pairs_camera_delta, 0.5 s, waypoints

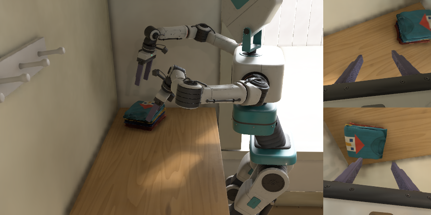R -104 -144 1845, -22 86 47, -40 36 -84, 90. L -40 26 1651, -40 66 64, 39 -51 77, 90. Base. Camera 887, -4 -91 -40

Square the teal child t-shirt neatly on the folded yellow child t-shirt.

done
